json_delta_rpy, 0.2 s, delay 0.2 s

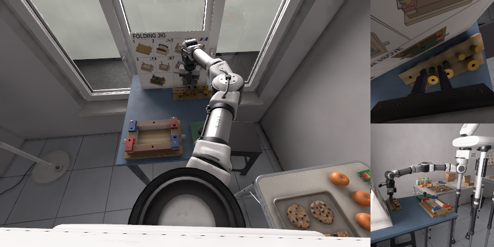R 922 -8 50, 0 0 -100, -15 -99 0, 27. Base. Head 1 55. Camera 242 2 620, 58 1 -82, 2 -100 0

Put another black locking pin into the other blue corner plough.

{"arm": {"grip": 0.00}}
